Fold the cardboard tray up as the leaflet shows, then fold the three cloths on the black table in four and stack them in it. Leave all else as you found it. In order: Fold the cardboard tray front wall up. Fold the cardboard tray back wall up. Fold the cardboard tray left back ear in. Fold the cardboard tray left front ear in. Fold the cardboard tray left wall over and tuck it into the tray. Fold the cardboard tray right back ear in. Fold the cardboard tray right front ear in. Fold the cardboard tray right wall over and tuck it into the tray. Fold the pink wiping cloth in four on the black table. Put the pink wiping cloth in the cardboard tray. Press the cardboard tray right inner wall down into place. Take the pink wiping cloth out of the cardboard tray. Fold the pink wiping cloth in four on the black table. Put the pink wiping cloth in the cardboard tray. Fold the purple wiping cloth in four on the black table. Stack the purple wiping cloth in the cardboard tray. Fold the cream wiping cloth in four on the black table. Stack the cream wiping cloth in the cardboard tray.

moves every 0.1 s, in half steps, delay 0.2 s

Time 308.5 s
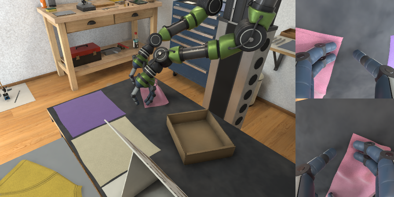C535 R484650503488599491581514557030t500476646i512524647m488523647e576557545 L489650456488599495409487462030t500524645i512477647m488476647e588563442

R490500484i500499500 L463498486501514502500i500500499m500501499
R489500487 L463500486498514501500
R491500486 L466502489500512500500
R492500488m500500499 L468504488500512500500
R493498487501498502500 L471502489501510502500
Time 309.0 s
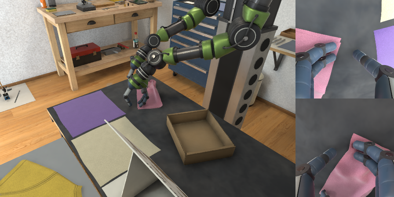C535 R481650500489599491580514558030t500476646i512523647m488523647e573558545 L481650452487599496405486472030t500524645i512477647m488477646e582562443

R493498487 L473504490501510502500
R494498489 L476504492500508500500i500500501
R495500491m500500501 L480502492500508500500
R495502493 L485500493500506500500
R495504493 L489500493501506502500m500499501
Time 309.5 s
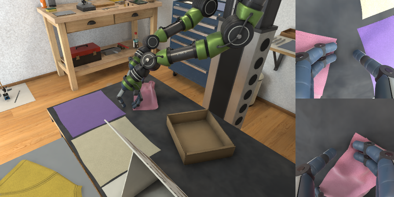C535 R479650497488599491579515559030t500476646i512523647m488523646e570559545 L474650450486599497403486479029t500524645i512477646m488477646e576560443

L492500496i500499501
Li500499501
R501502497
Li500499501
Lm500501500
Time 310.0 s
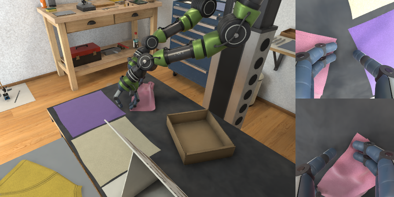C535 R478650496488599491579515559029t500476646i512523647m488523646e569560545 L471650449486599498402486483029t500524645i512478646m488477647e573559442

hold
Li500498501
hold
R503500501i500501500m500502501 L502500499t500501500m500499500
R501486502 L503486501
R501472502 L503472501
R498462501m500501500 L503460501i500499500
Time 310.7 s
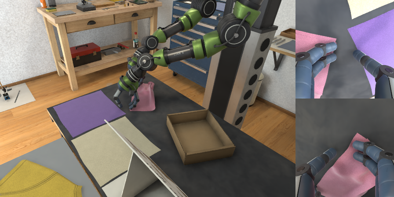C535 R478650496488599491579514559030t500476646i512523647m488523647e569560545 L471650449486599498402486483030t500524645i512477647m488477647e573559442

R501460502t500499500 L504458501t500501500i500500499
R501464502 L507464502
R500468500500498500500t500498500i500501500 L507470502500498500500m500499500
R497474497501490496500t500499500 L508478504502486499500
R496476495502482493500t500499500i500501500m500501500 L508480504504472499500t500501500i500499500
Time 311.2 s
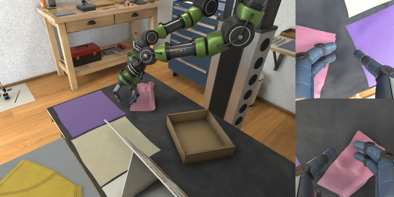C535 R478643497488599491579515559031t500475646i512524647m488524647e571559546 L472642449486599498403486483032t500525645i512476647m488476647e577560442

R494480494502478493500 L511484507506462500500
R495480493502476493500t500499500i500501500 L515484507508458499500i500499500m500499500
R497484491501476491500 L521486512508456499500
R497484491503476490500t500499500i500501500m500501500 L526484514508456499500t500501500i500499500
R493486487503476490500 L533486516506456500500
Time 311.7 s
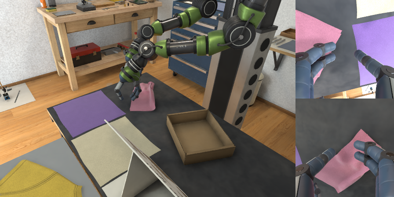C535 R476638495494599491571510569034t500474646i512525647m488525647e570559544 L474639451487599499409488461034t500526645i512475647m488475647e579561443

R493488487503476490500t500499500i500501500 L536488517506458500500i500499500m500499500
R493490486502474493500 L541490519506458500500
R497492484502472493500 L544490522508458499500i500499500
R497492480502470493500 L549490525508458499500
R498492475502470493500t500499500i500501500m500501500 L554490525508458499500t500501500i500499500m500499500
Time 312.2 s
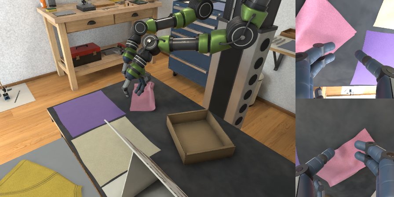C535 R475636493502600493558505582036t500473646i512526647m488526647e564561540 L481636454487599500426491433035t500527645i512474647m488474647e582561444

R498492471502470495500 L557492529508458497500
R499492468502470495500m500502500 L559494530508458497500t500501500i500499500
R500492464502470493500 L563494533508458497500
R499494462504470492500t500499500i500501500 L567496533508458499500t500501500i500499500m500499500
R500494460504470492500 L570494537508458499500
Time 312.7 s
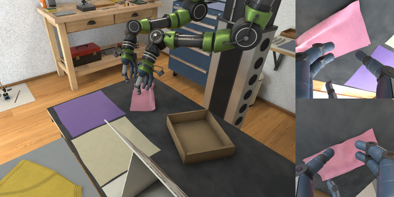C535 R474634487507600496538501592038t500472646i512527647m488527647e556563538 L492634460487599502451495413037t500528645i512473647m488473647e587562444

R502496457502470493500 L573496538508458499500t500501500i500499500
R503496454502470493500 L575498539508458497500
R504496456502472495500 L570498537508462497500
R502496470 L551500524506474498500
hold
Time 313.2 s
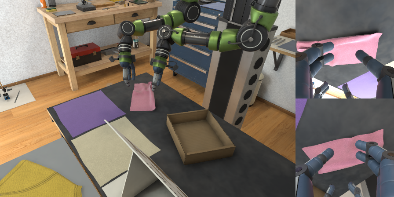C535 R474634478513599501516497599039t500471646i512527647m488528647e547563534 L507634469486599504481501402039t500529646i512472647m488473647e593563443

R502500495499498498500
R502498499
hold
hold
hold
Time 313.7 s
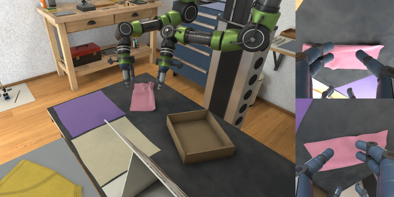C535 R474633475515599502510497599039t500471646i512528647m488528647e543564532 L512634471486599504489503401039t500529646i512472647m488473647e595563442

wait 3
R508508499500498500500 L491508505500498500500
R513518500500496500500 L482518509501496502500
R516526498500494500500 L472524512501494502500
R516528498500494500500 L472526512501494502500
R516528498499494498500 L474524511501492502500
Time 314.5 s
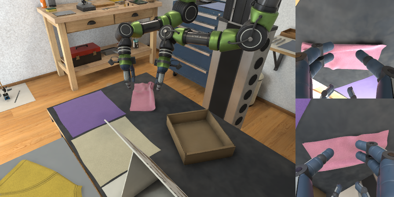C535 R475635475515599502509497600039t500471646i512528647m488528647e543564533 L510636472486599504490503401039t500529646i512472647m488473647e593563443

R516526498 L479524507
R515524499499496498500 L481522507501494502500
R513522500500494500500 L485522505501494502500
R513522500 L489520504
R512520498 L492520501
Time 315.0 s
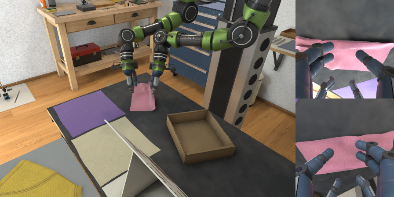C535 R478641475516599502505497600039t500471646i512528647m488528647e543564533 L504641474485599504495503400039t500529646i512472647m488473647e586562447

R510520499 L492520501
R510520499 L492520501
R509520501 L494520500
R511520500 L496520499
R508518499 L496518499
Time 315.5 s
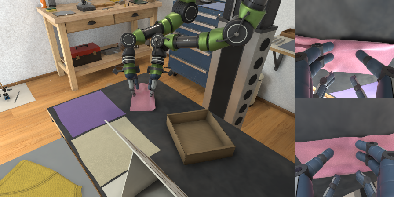C535 R480646475515599503503497600039t500471646i512528647m488528647e543564532 L502646474484599504497504400039t500529646i512472647m488473647e582561449

R508516499 L498516501
L500510500
hold
hold
hold
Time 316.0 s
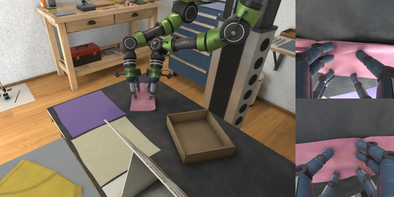C535 R481649475515599503503497600039t500471646i512528647m488528647e543564532 L501649474484599504497504400039t500529646i512472647m488473647e580560450

hold
hold
L504500499
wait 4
R502500499
R502502499
R502504499 L502502499
R504504501 L502504499
R504506501 L500506500
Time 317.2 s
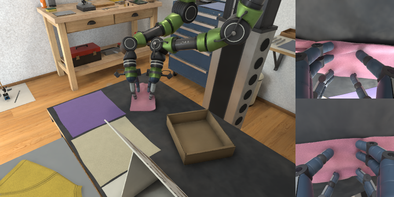C535 R481650475515599503503497600039t500471646i512528647m488528647e543564532 L501650474484599504497504400039t500529646i512472647m488473647e580560450

R504506501 L501506502
L501504502
R503506501 L503506501
hold
R503504501t500499500 L502504499
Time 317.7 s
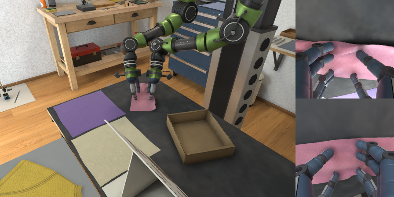C535 R482650475515599503503497600039t500471646i512528647m488528647e543563532 L501650474484599504497503400040t500529645i512473646m488473647e579560451

Rt500501500m500498500 Lm500501499
Rt500505499i500496499m500495499 Lt500495499i500504500m500505499
Rt500510498i500493499m500492498 Lt500490498i500508499m500508498
Rt500512497i500491498m500491497 Lt500487497i500510498m500510498
Rt500510497i500491498m500492498 L502504499t500489497i500510498m500509498
Ri500494499m500494499 Lt500493498i500507499m500507499
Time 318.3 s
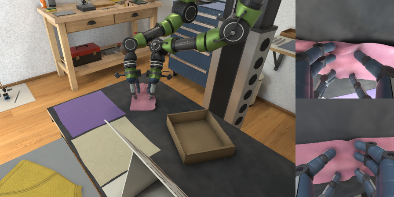C535 R482651475515599503503497600028t500478644i512524646m488522646e543564532 L501651474484599504497504400029t500523644i512476646m488478646e579560451

Rt500501500i500497500m500498500 Lt500498500m500503500
Rt500497502i500501502m500501501 L504502499t500501502i500501501
R502502499t500496503i500502502 Lt500503502i500499501m500499501
L502504499t500503502i500498502
Rm500501501 Lm500499501
Lt500503501m500499501
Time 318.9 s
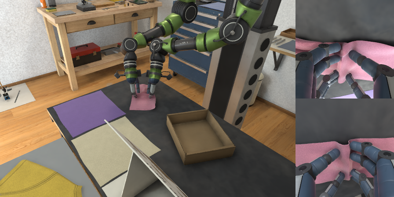C535 R482651475515599503503497600018t500483644i512518645m488517645e543563532 L501651474484599504497504400014t500516643i512484644m488485645e579560451

Lm500499501
Rt500497501i500502501m500501500 Li500497502m500498501
Rt500495501i500503501m500503500 Lt500505502i500495502m500496501
Rt500494501i500504501m500504500 L504504499t500506502i500494502m500495501
Rm500503501 Li500493502
Rt500494502i500505502 Lt500507502i500492502m500497500
